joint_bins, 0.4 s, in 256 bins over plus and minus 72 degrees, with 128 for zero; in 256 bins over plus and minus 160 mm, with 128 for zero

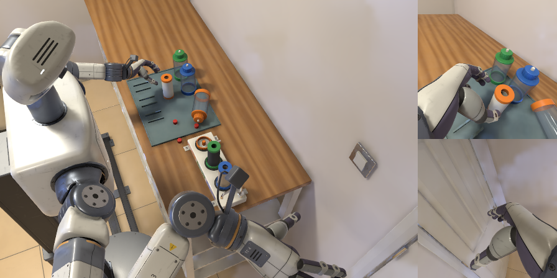R joints 57 109 -20 129 57 -81 131, 435 -504 666, 88 0 -48, 6 -99 12, 96, tips 15 -12 123, 21 106 124, 4 106 125, -13 107 122, -28 104 102. L joints -45 51 18 111 -2 -33 127, 410 530 138, 67 -24 -71, -33 -94 0, 64, tips 15 -7 125, 24 -86 125, 6 -87 126, -10 -40 66, -21 -39 59. Torso joints 899. Base. Camera 183 -637 1269, 23 54 -81, 93 -37 1

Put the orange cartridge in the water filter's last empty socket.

128 128 128 128 128 128 128 255 128 128 128 128 128 128 128 128 128 128 128 128 128 128 128 128 127 128 127 127 128 128 170 128 128 128 128 128 128 128 128 128 128 128 128 128 128 128 128 128 128 128
